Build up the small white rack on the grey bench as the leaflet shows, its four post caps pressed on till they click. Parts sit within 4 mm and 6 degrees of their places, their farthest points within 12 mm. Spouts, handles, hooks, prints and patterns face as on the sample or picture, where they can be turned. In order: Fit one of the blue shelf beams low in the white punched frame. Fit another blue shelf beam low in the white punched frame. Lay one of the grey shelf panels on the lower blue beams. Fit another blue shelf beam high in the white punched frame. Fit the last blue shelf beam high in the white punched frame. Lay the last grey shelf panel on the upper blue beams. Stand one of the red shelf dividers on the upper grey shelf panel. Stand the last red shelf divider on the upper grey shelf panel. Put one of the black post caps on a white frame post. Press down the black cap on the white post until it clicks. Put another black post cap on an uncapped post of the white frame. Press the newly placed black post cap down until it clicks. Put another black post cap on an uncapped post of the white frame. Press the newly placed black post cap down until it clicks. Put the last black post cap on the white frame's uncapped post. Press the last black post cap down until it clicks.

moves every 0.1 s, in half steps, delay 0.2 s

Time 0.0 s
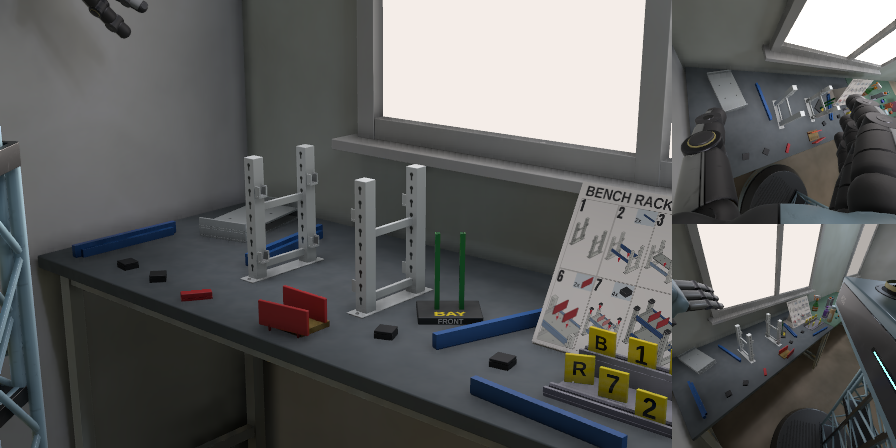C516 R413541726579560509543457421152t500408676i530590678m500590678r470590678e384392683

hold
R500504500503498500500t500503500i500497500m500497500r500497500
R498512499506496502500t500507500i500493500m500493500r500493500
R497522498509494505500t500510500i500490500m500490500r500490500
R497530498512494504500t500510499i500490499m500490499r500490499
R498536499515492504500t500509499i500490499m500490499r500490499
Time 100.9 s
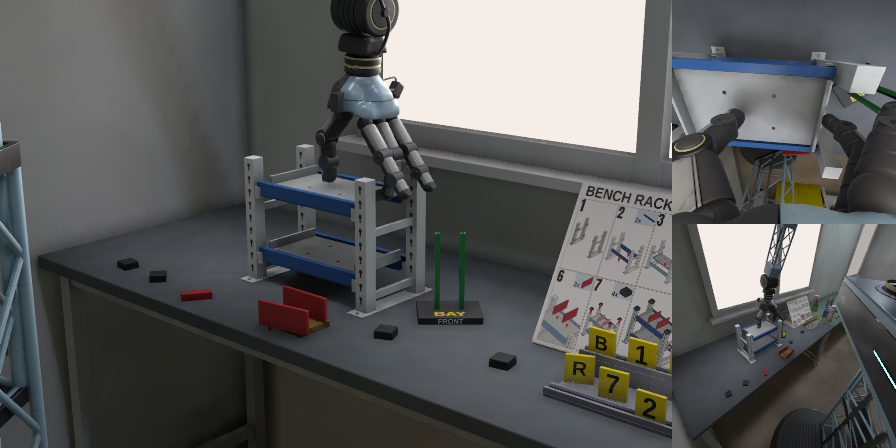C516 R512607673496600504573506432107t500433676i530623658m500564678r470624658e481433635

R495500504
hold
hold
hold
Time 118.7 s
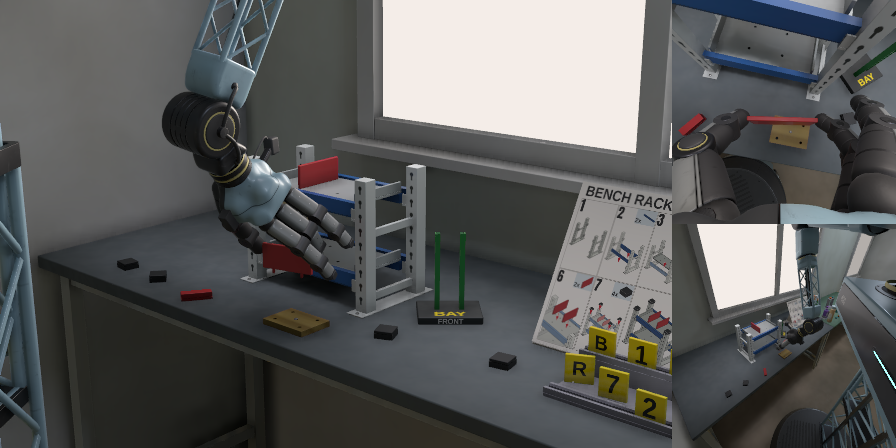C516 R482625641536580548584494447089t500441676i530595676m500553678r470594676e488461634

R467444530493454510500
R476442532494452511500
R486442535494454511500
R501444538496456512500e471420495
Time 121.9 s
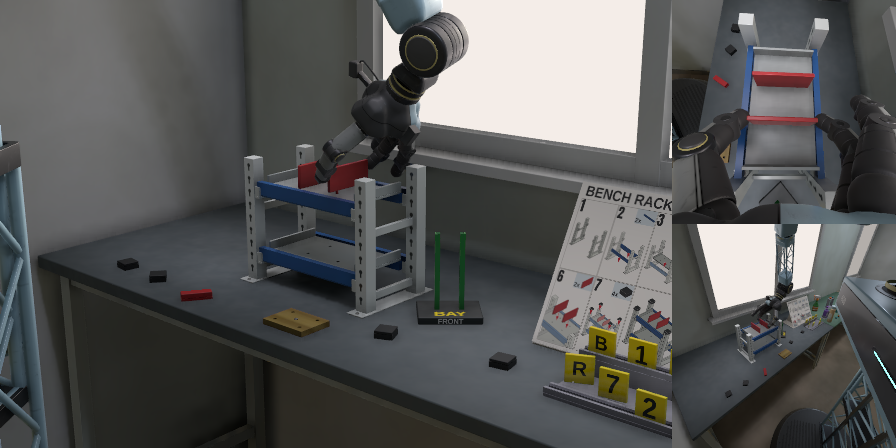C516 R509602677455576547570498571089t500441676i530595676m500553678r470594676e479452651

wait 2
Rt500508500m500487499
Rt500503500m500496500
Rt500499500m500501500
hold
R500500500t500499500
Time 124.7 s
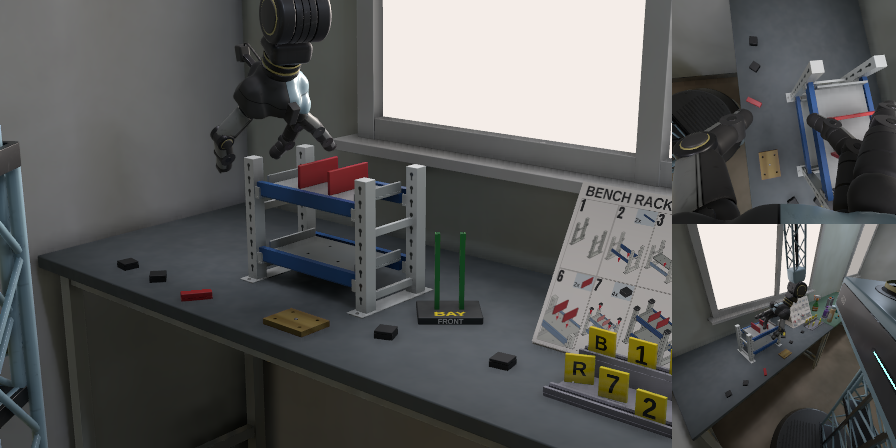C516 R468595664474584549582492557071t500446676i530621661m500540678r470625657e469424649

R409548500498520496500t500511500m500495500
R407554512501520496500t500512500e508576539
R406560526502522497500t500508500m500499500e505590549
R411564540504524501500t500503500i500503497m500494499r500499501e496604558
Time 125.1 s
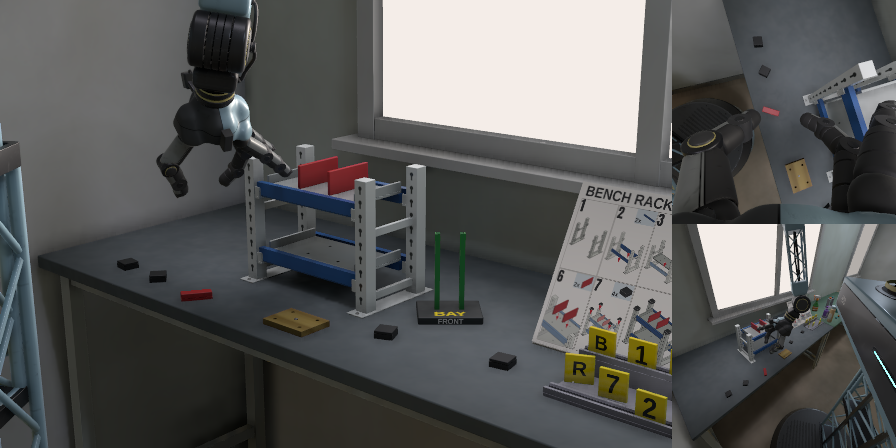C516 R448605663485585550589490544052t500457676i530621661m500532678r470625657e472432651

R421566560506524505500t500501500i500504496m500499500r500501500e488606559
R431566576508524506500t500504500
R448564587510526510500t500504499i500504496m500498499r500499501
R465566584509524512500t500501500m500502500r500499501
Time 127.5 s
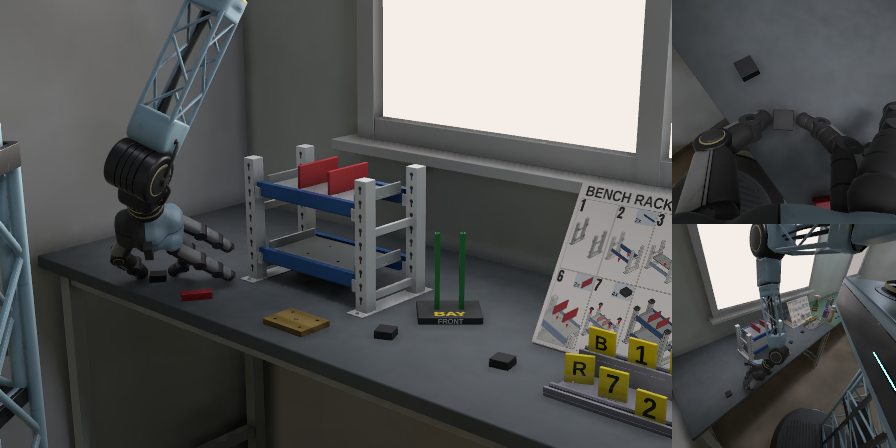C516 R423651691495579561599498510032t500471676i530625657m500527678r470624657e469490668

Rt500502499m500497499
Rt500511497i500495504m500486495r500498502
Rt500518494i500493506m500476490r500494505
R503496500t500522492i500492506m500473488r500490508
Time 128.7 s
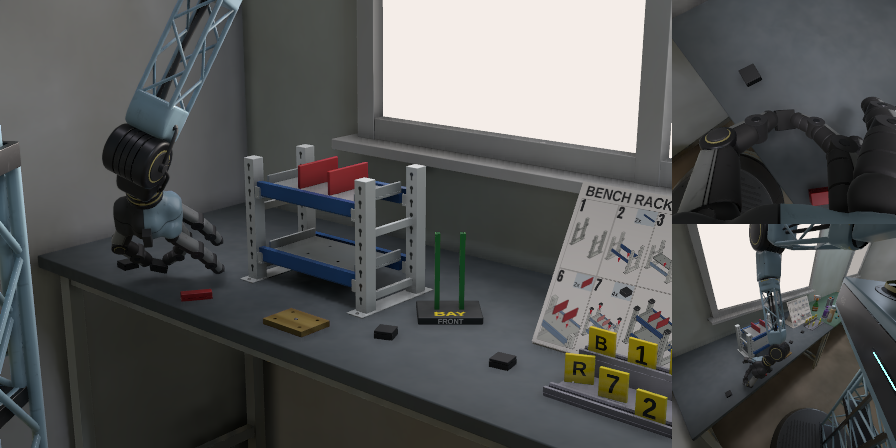C516 R423645691496579561599498510017t500479674i530605671m500519677r470605671e470485668

Rt500502500i500505497m500499500r500505497
R500496500i500506496r500506496
R500480500500502500500i500505497r500505497
R500462497499504502500i500504498m500498500r500504498
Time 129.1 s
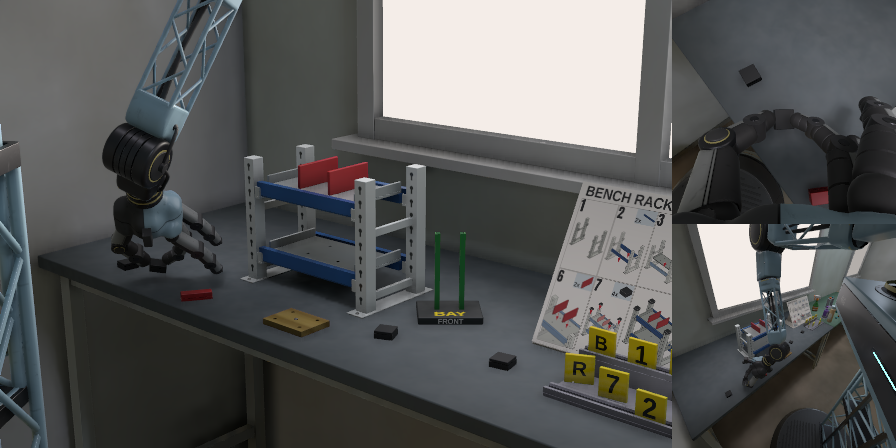C516 R423645691496579561599498510019t500477675i530605671m500518677r470605671e470485668

R500440490499512504500
R505422484498524506500i500502499r500502499
R522408481495536506500i500503498m500499500r500502498e511416479
R541400483495546506500i500504497r500504497e507400478
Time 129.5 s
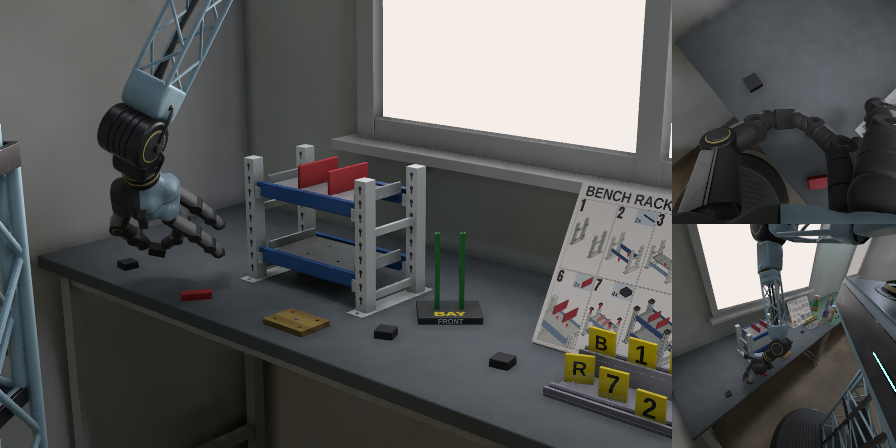C516 R424635690499580561600500503018t500478675i530610669m500519677r470610668e471478667

R559398490494550501500t500500501i500505496r500505496e500392477
R571402497494550495500i500505496r500506496e491384483
R579404503495548494500i500505496m500499500r500505496e477382487
R579406508496544492500t500501500i500504497m500501500r500504497
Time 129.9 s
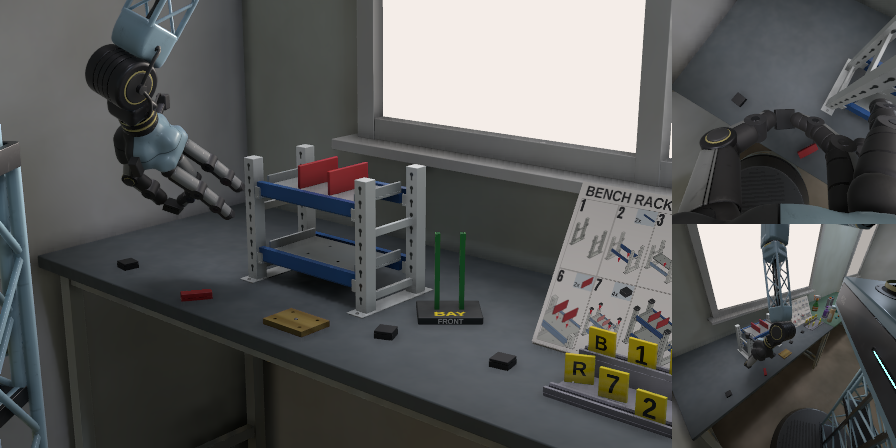C516 R434614686517582555595501469018t500477676i530615665m500519678r470614665e473457662

R582412518498544493500i500503497r500503498
R586426526499542494500i500503498r500503498
R583456534502538497500t500499500i500506495m500502501r500505496
R574484532503530500500
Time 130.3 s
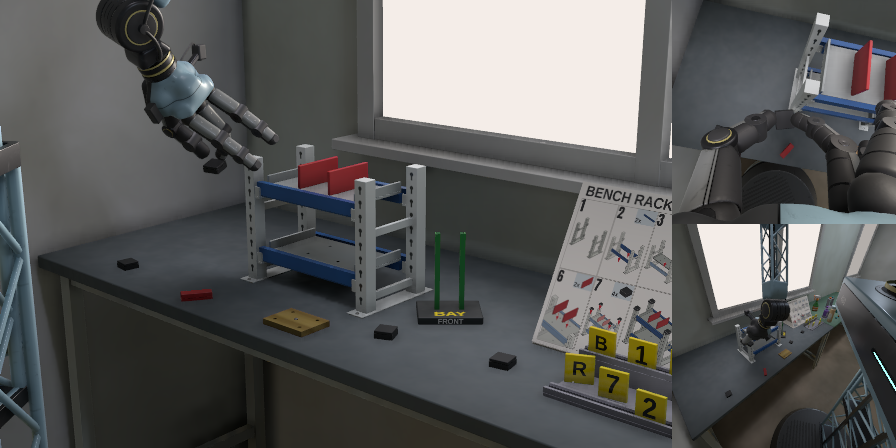C516 R452594689537582544580496439019t500478676i530619661m500520678r470620661e467432659

R549510522503518500500m500502500r500503497
R523522510501508498500i500503497
R505518504
R500506503r500504497
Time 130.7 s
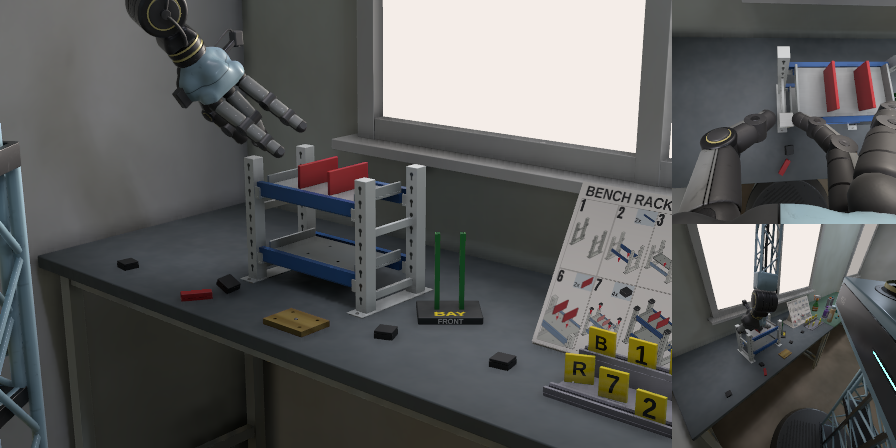C516 R465592694545581537567497426021t500477676i530622660m500521678r470623659e464424657

R498500499500500500500
Rr500502498
R500500500
hold
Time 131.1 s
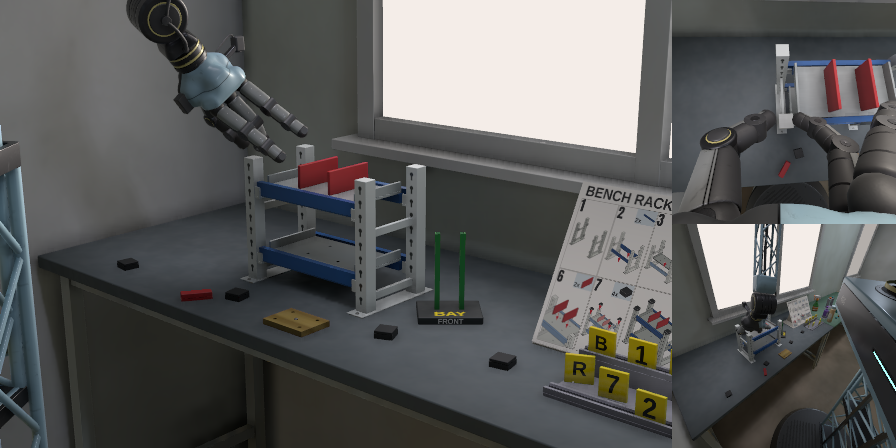C516 R465594694545581537566497425022t500477676i530622659m500522678r470625657e465427658

hold
R496490495508502499500t500498500m500501500
R491484485517504501500t500495500m500505500
R480494467528512506500t500491500m500508500
R471512452537520511500m500507500
R469534446536530515500m500505500
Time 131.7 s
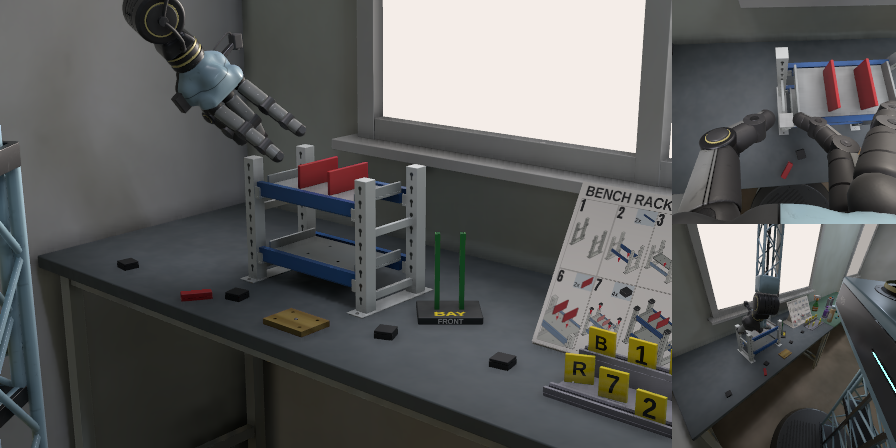C516 R464592693546579541565501424025t500475676i530622659m500523678r470624657e468428655

R473552444530536520500
R482564448523538523500
R491570453518540526500
R499570456510540530500
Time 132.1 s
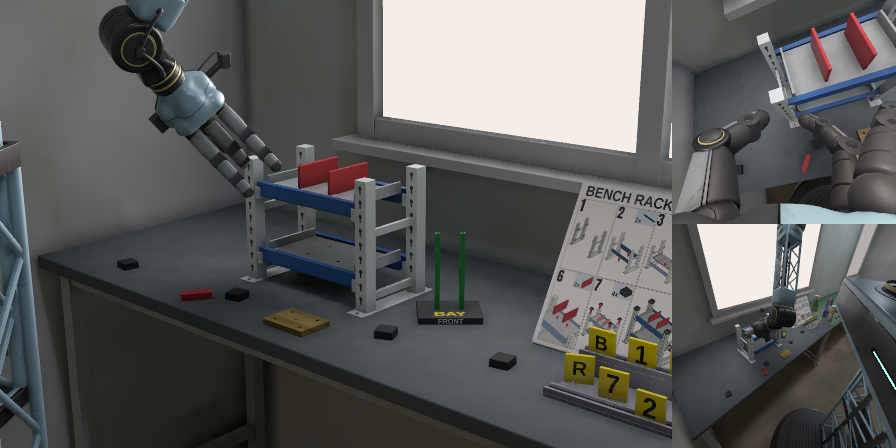C516 R458598682547573549547526416039t500468676i530622659m500530678r470624657e484448639

R499566459502540537500
R499564462493544545500
R498562463487546550500
R506556479482544549500
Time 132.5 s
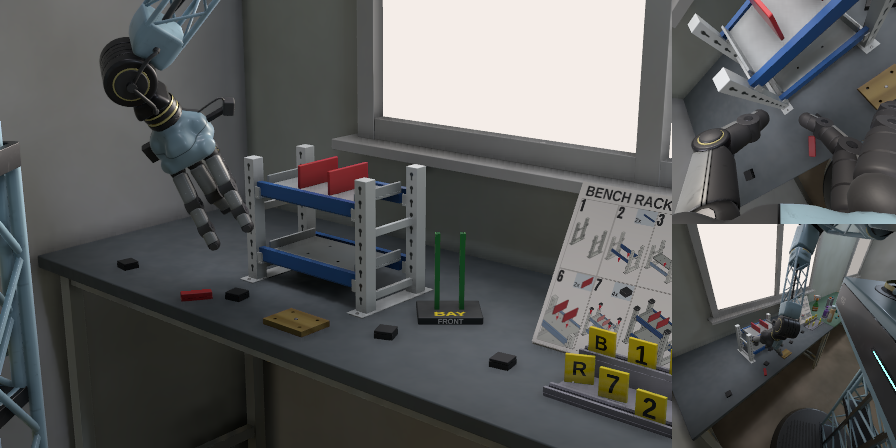C516 R457613672544580541512540409040t500468676i530622659m500531678r470624657e492465624

R513552493481542548500
R515550504479538544500
R515548509479530537500
R517548513482524529500
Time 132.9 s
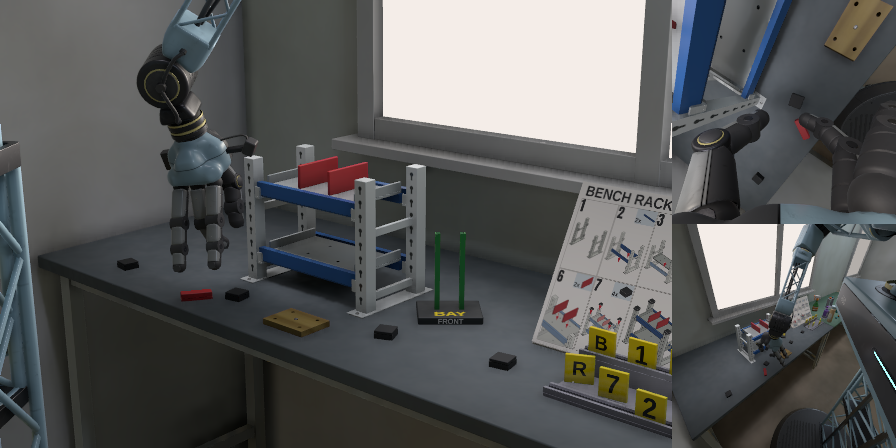C516 R458627667523595519468526409040t500467676i530622659m500531678r470624657e493463618

R511544511484514521500
R505536506489504514500
R502518504
hold
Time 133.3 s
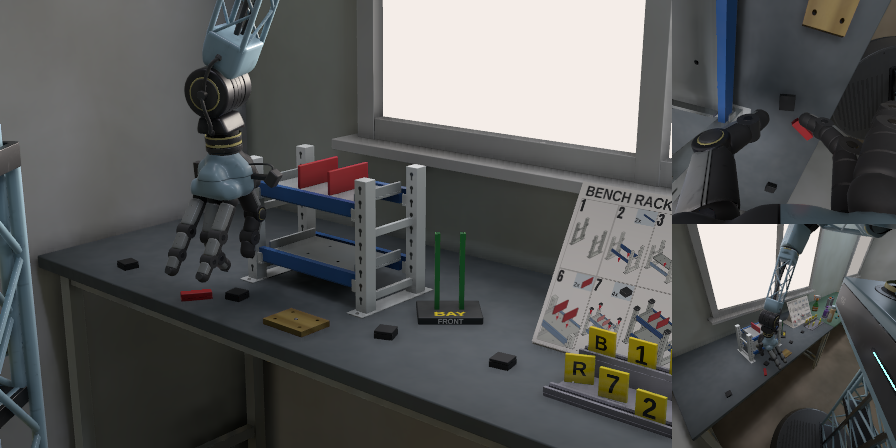C516 R460637668504600504447505415040t500467676i530622659m500531678r470624657e488461635

hold
hold
hold
hold
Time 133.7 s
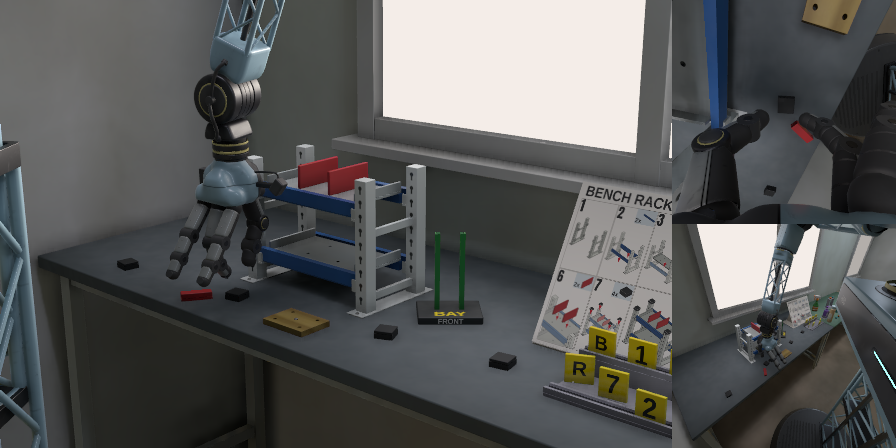C516 R461640668501600502447502415040t500467676i530622659m500531678r470624657e486461640

R498502499
R498514499
R500526497
R500530497498500499500
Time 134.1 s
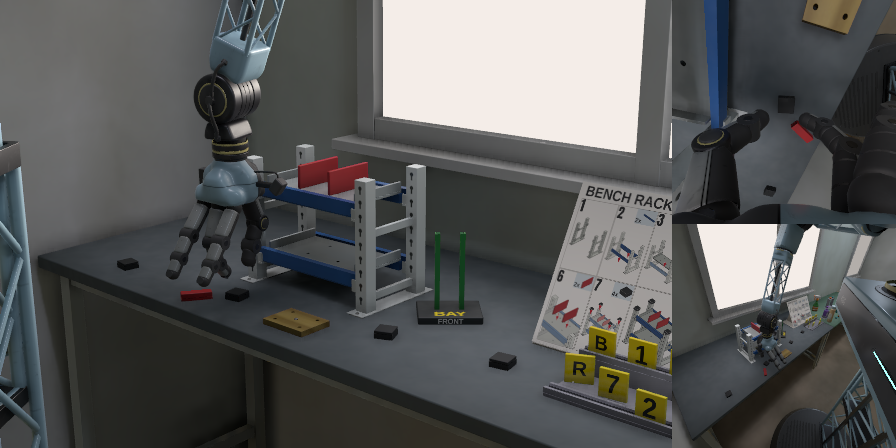C516 R460640668501600502447502415040t500467676i530622659m500531678r470624657e486461640

R500528497
R498526499
R500524500t500503500i500503497m500498500
R500524500t500506500m500495500
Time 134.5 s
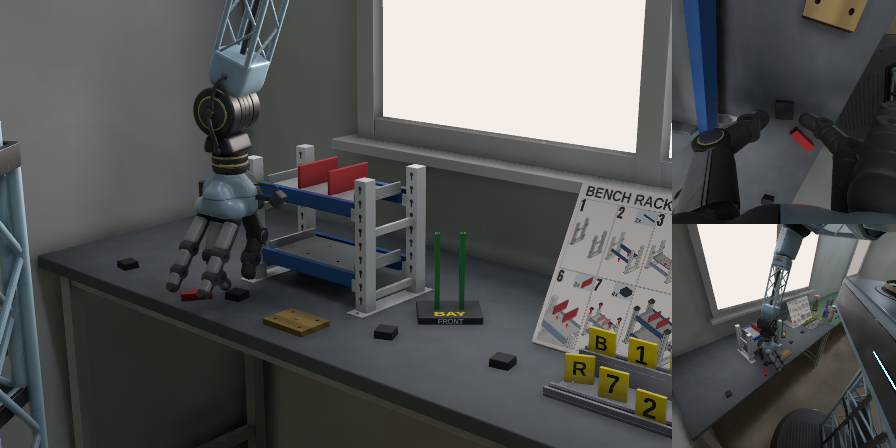C516 R460646668501600501447501415040t500467676i530622659m500531678r470624657e487467640

R500522500
R500512500t500505500i500503497m500495500
Rt500503499i500503497m500497500
Rt500511497i500501499m500485496r500496504
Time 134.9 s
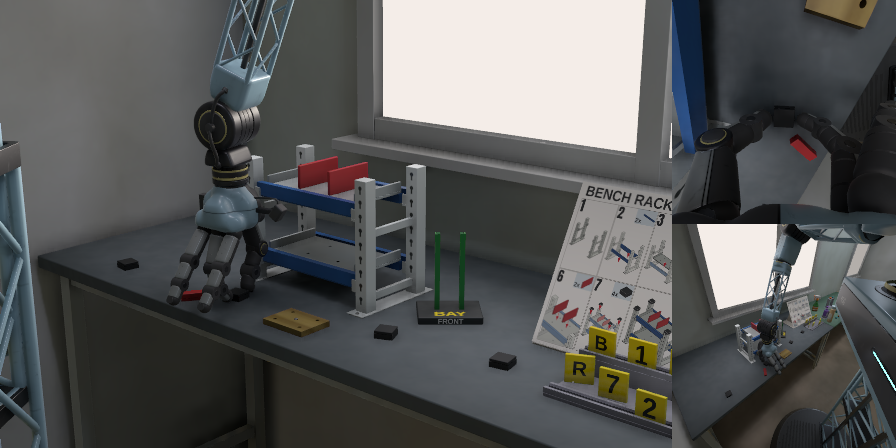C516 R460651668501600501447501415033t500472676i530622660m500528678r470624657e487472640

Rt500518493i500497502m500473490r500493506
Rt500517494i500493505r500493506
Rt500512496i500493506m500483494r500492506
R500496500t500510497i500496503m500485495r500492506
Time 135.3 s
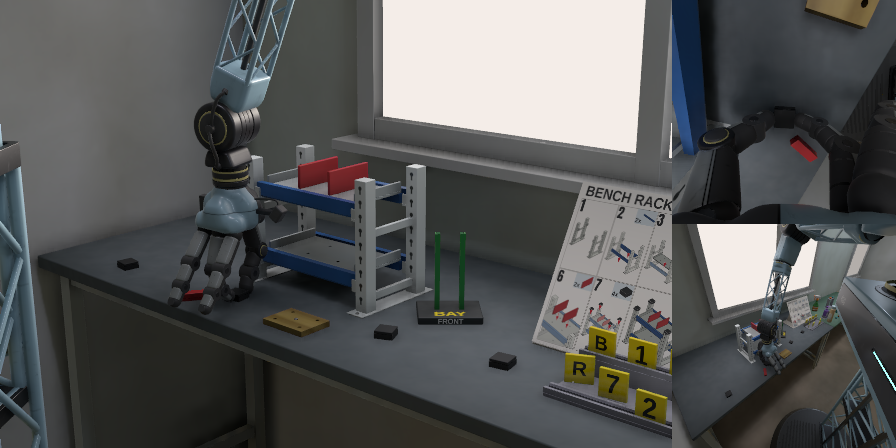C516 R460651668501600501447502415024t500476675i530619662m500523677r470621660e487473640

R500488500t500509497i500498501m500487496r500492506
R500480500i500498501r500492505
R498476499t500508497i500497502m500488496r500492505
R500478500i500495503m500489496
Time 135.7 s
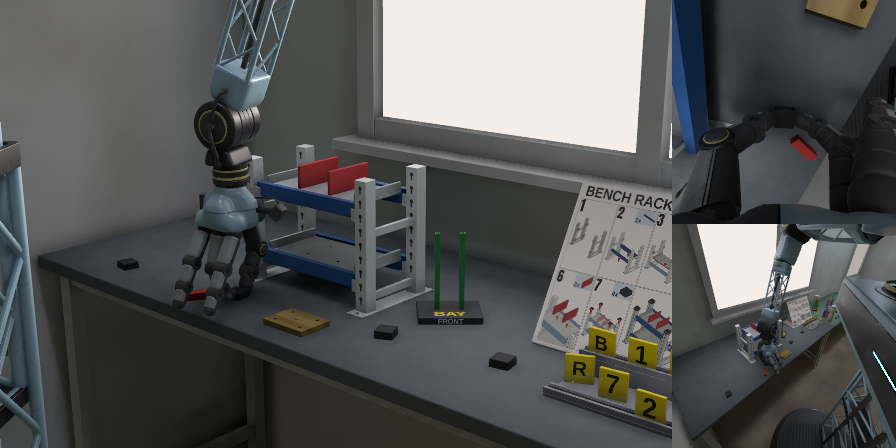C516 R460650668501600501447502415024t500476675i530610669m500523677r470612667e487472640

R500484500t500507498m500489497r500494503
R500490500
Ri500497501r500496502
Ri500497501m500489497r500495502
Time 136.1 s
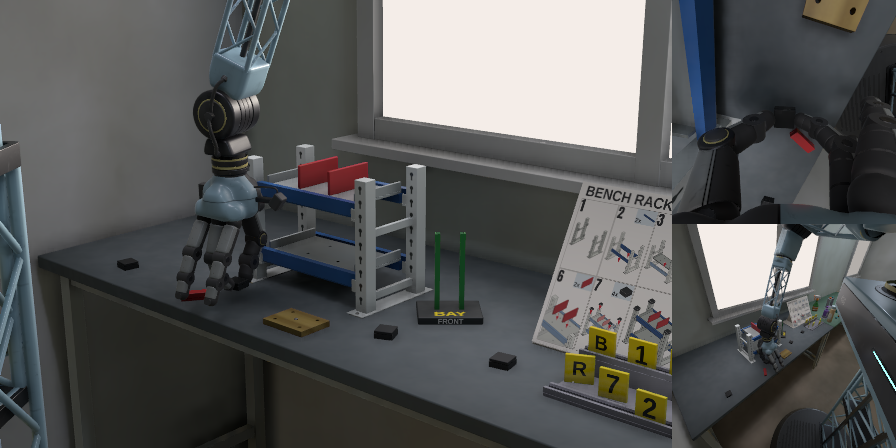C516 R460646668501600501447502415024t500476675i530605672m500523677r470603673e487467640

Ri500497502m500490497
R500498500t500506498i500495502m500491497r500496502
R498482499500498500500i500496502m500492497r500497501
R496464499500494500500i500498501
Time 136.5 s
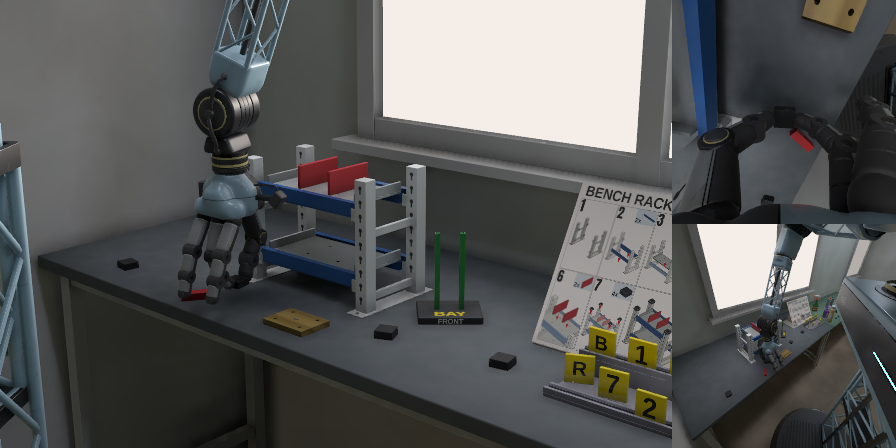C516 R460645668501600501447502415025t500476675i530601674m500523677r470597675e487467640

R490446500500484500500t500505498i500497501r500499500
R484436501500470500500t500506498i500498501m500491497
R479428504500456500500t500507498m500489497
R480424510498448499500i500499500m500488496
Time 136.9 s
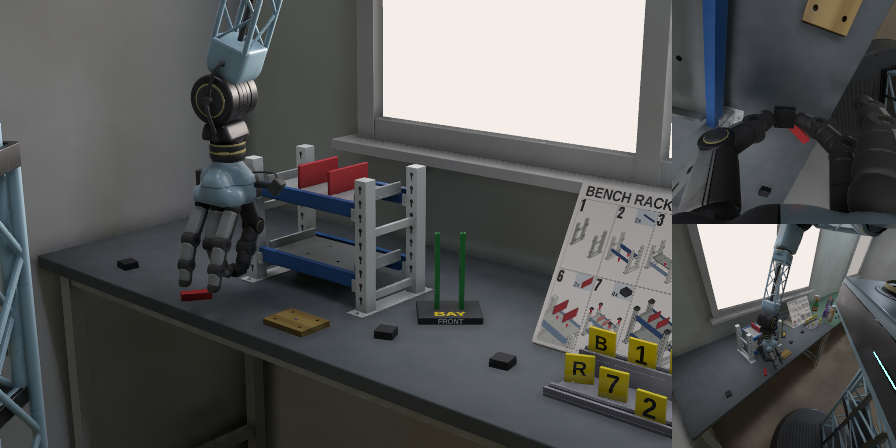C516 R460638668501600501452502412025t500476675i530597676m500523677r470594676e485459641

R487420520497444500500t500509497m500487496
R497416530497442500500m500488496
R505416536499444502500
R511416539499444502500
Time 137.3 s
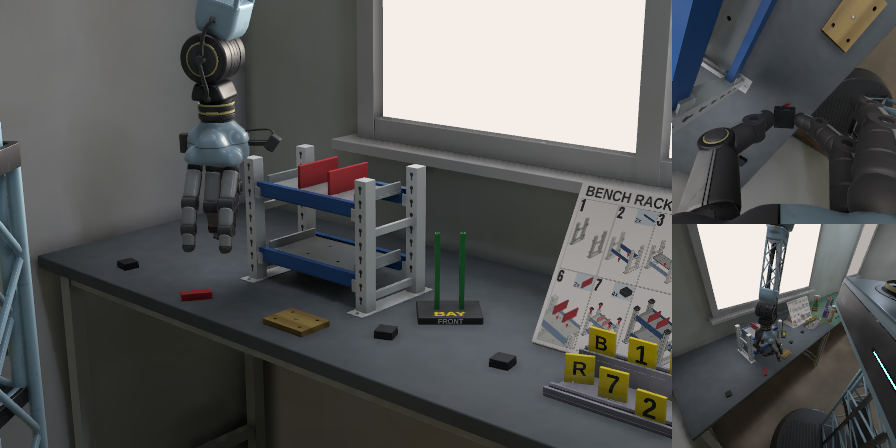C516 R456622670501600502487502401024t500475675i530595676m500523677r470594676e475440651

R514416541498444499500
R516416545498444499500
R521428549497444500500
R527442554497444500500
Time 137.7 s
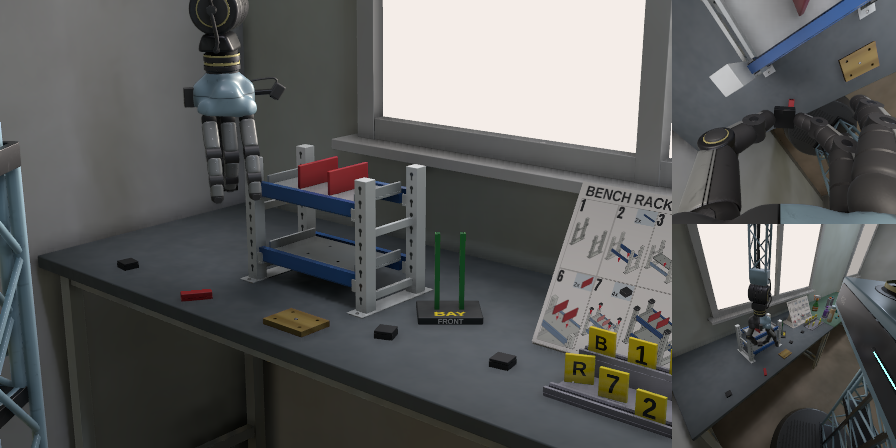C516 R458603678500600502530502405024t500476675i530594676m500523677r470594676e453419666

R532470557500452500500e455488529
R532492553500462500500e484508521
R523514533500476500500
R512524517t500508498m500489497
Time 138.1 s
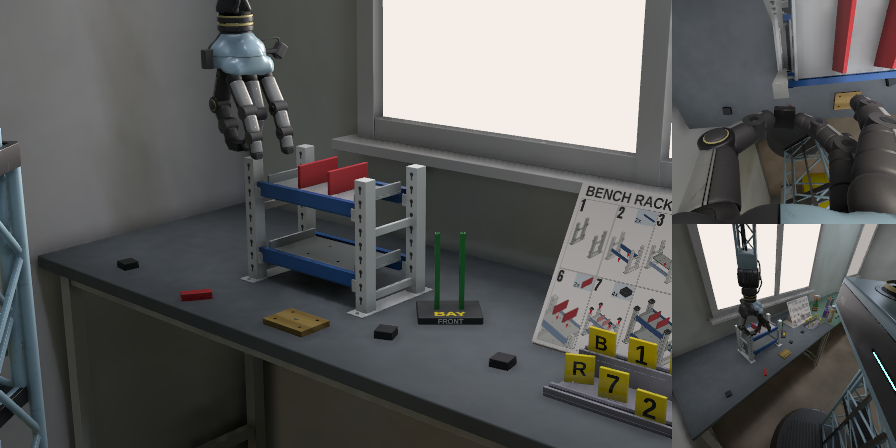C516 R463591690500600502565501424024t500476675i530595676m500523677r470594676e436410675

R502520504501498498500
hold
R500500500500500500500
Rt500506498m500490497
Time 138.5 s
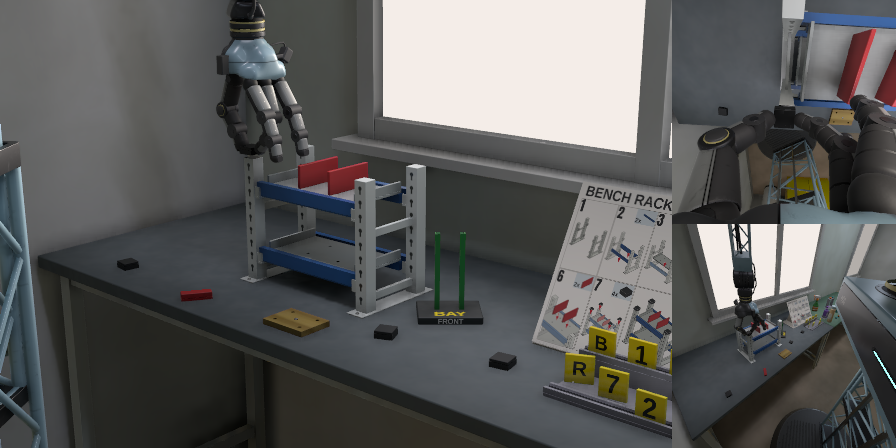C516 R466594694499600501573501432024t500476675i530595676m500523677r470594676e437414678

Rt500505498m500491497
Rt500505499m500492498
hold
hold
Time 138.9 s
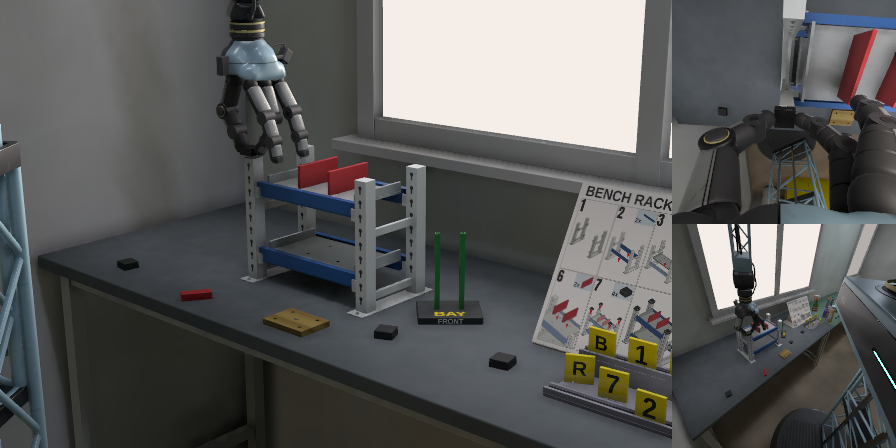C516 R466594695499600501573501432025t500476675i530595676m500524677r470594676e437414678

R503504500t500505499m500493498
R504506498501502498500t500504499i500502499m500494498r500502499
R504510498t500503499i500505498m500495499r500505498
R501510498i500507497m500496499r500508497
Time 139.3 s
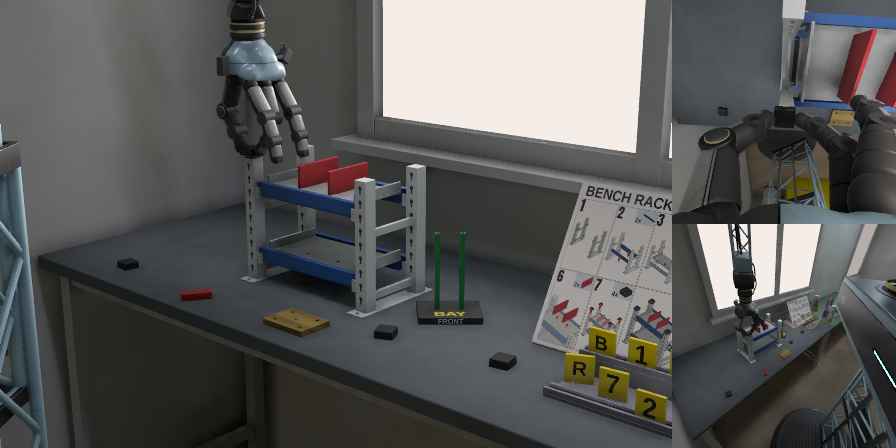C516 R467595695500600501573501432025t500475676i530595676m500524678r470594676e437415678

R500510500t500502499i500509496m500497499r500509496
R500510500i500509495r500508495
Ri500508495m500497499r500507496
Rt500503499m500496499r500505497
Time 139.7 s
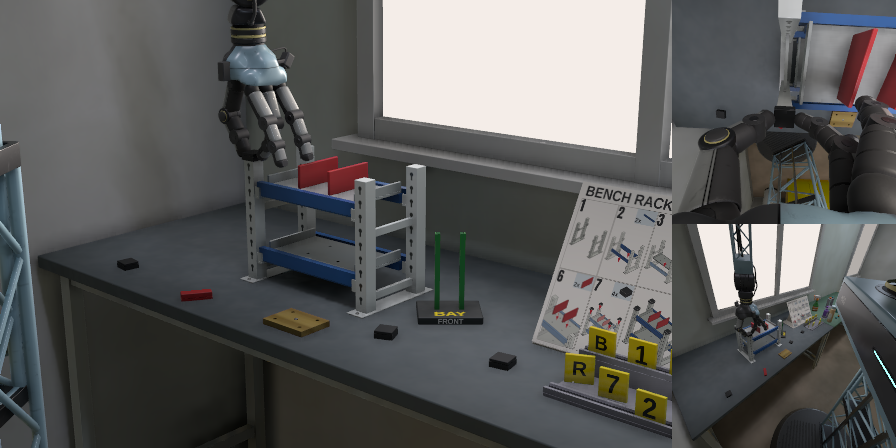C516 R467597694500600502573501431026t500475676i530602673m500524678r470602673e439416678

Rt500505498i500501499m500494498r500501499
Ri500495503m500493498r500496502
Rt500506499i500492504m500492498r500493504
Rt500506498i500492505m500491497r500492505
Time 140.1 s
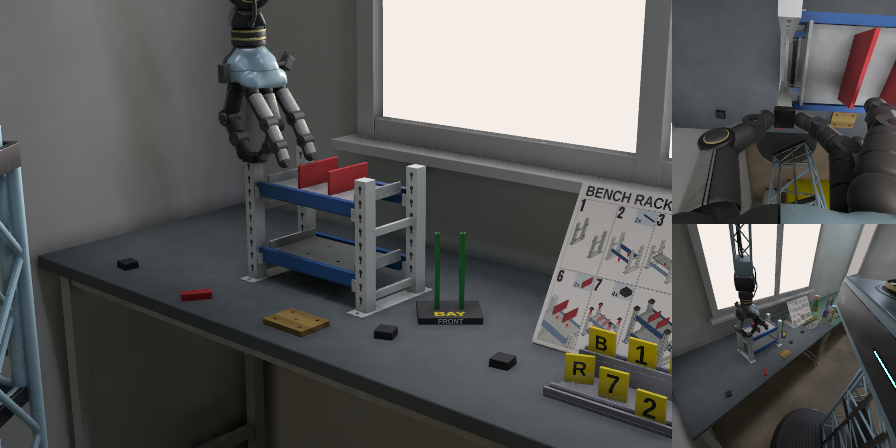C516 R467597694500600502573501431026t500475676i530609669m500524678r470609669e439417678

Rt500505499i500496502m500493498r500495503
Rt500502499i500502499m500498499r500502499
Rt500499500i500505497m500501500r500505497
Rr500505497
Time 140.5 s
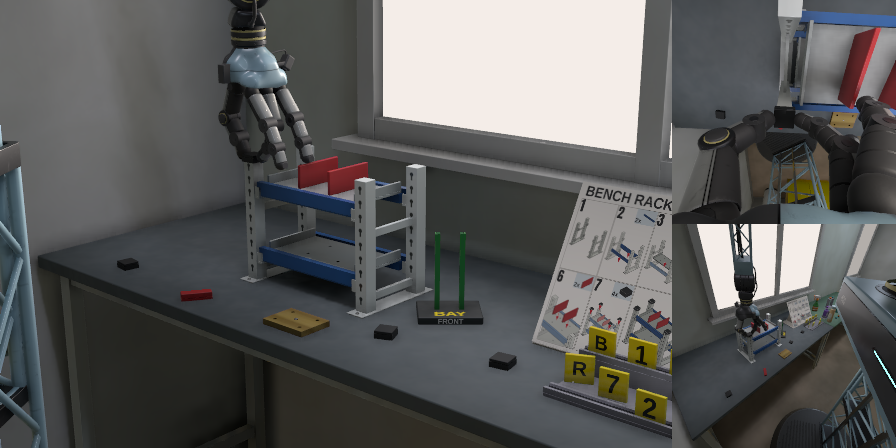C516 R467597694500600502573501431025t500475676i530601673m500524677r470601674e439417678

Rt500499500m500501500
Rt500499500m500501500
Rt500497500m500503500
Rt500493500i500507496m500505500r500506496
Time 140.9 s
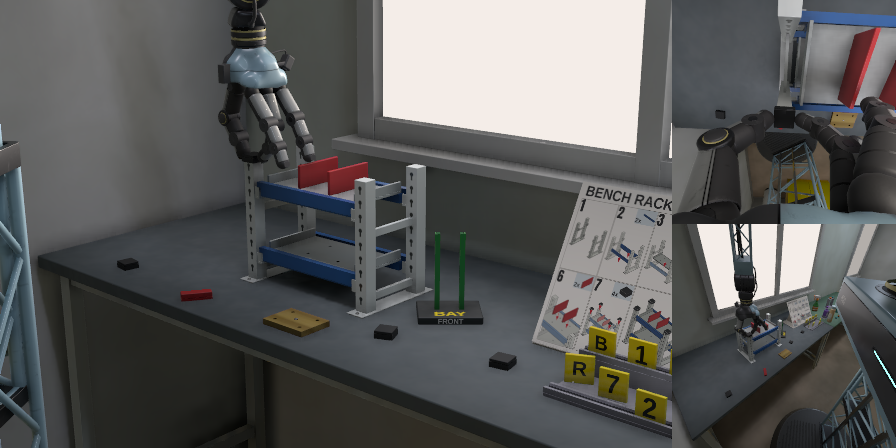C516 R467597694500600502573501431029t500474676i530605671m500525678r470606671e439417678

Ri500512492r500512492
Rt500496500i500514490r500514490
R500498500i500511491r500511491
R500490500i500508494r500507494
R497480500r500505496
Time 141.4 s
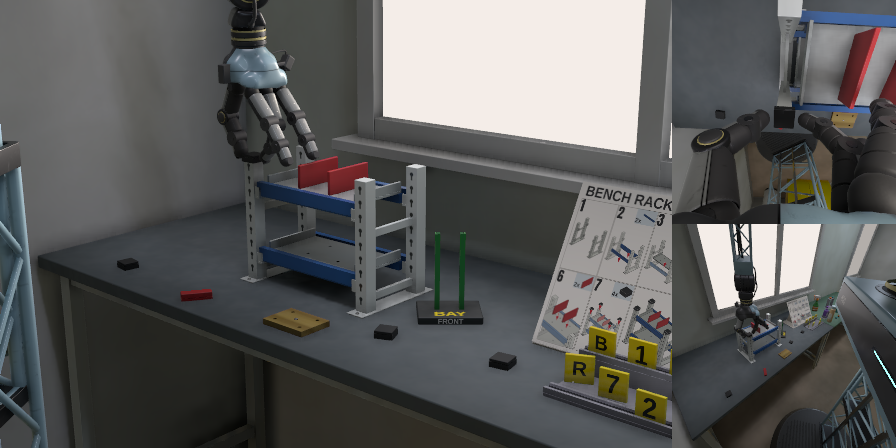C516 R467597694500600502573501431039t500468676i530616664m500530678r470616664e439417678

R495476504i500502498
R490480510
R480488520i500502498
R473498525i500503497
